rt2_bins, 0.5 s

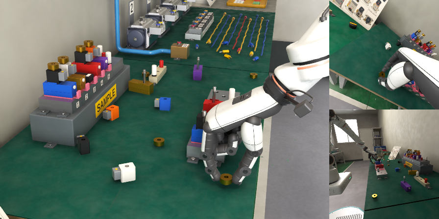R 424 402 34, 0 0 -100, 100 2 0, 8, tips 22 46 176, 22 89 178, 10 62 91, -14 58 81, -31 59 73. Base. Camera 350 1157 517, 24 -88 -41, -96 -27 2

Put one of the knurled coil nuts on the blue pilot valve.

0 154 83 182 128 128 128 255 128 128 128 128 128 128 128 129 127 128 130 127 128 128 128 128 128 128
